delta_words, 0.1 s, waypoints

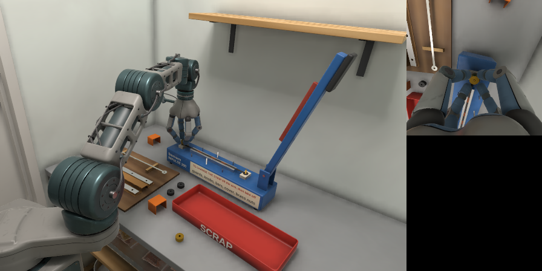R -44 482 951, 0 100 -1, 95 0 31, 25, tips 0 -22 157, 22 0 158, 0 22 157, -22 0 158. Base. Camera 587, 3 44 90, 100 -6 0

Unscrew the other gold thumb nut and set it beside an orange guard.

R right 0 cw 26t500500500i500500500m500500500r500500500 B500500500
